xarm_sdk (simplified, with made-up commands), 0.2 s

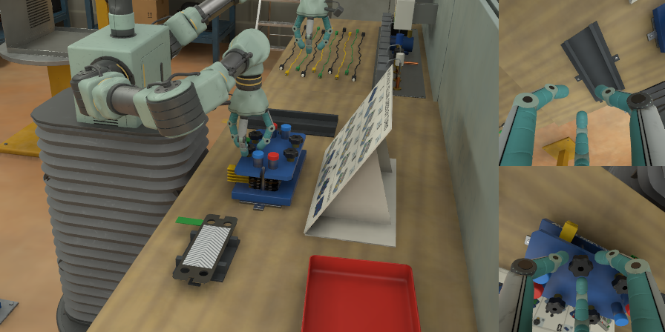R 407 -174 104, 0 0 -100, 4 100 0, 44, tips 0 -30 147, 26 15 147, -26 15 147. L 492 266 237, 0 0 -100, 0 -100 0, 44, tips 0 30 147, 26 -15 146, -26 -15 146. Base. Camera 684 -1395 692, -19 87 -46, 97 22 1
right.set_servo_cartesian([407.0, -174.0, 103.6, 179.8, 0.0, 177.9])
right.set_gripper_position(262)
right.move_thumb(0.0, -29.9, 146.6)
right.move_index(25.9, 15.1, 146.6)
right.move_middle(-25.9, 15.0, 146.7)
left.set_servo_cartesian([492.1, 265.5, 236.9, 180.0, 0.1, 0.0])
left.set_gripper_position(261)
left.move_thumb(0.0, 29.9, 146.7)
left.move_index(25.8, -15.0, 146.4)
left.move_middle(-25.6, -14.8, 146.4)
base.move(0.0, 0.0, 0.0)

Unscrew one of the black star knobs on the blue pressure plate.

right.set_servo_cartesian([407.6, -173.7, 104.4, 181.7, 1.3, 177.9])
right.set_gripper_position(209)
right.move_thumb(0.0, -24.9, 146.6)
right.move_index(21.9, 12.1, 146.6)
right.move_middle(-21.9, 12.0, 146.7)
left.set_servo_cartesian([491.9, 265.2, 237.0, 180.0, 0.1, 0.0])
left.set_gripper_position(263)
left.move_thumb(0.0, 30.1, 146.7)
left.move_index(26.2, -15.1, 146.5)
left.move_middle(-25.5, -15.3, 146.5)
base.move(-0.1, 0.0, 0.0)
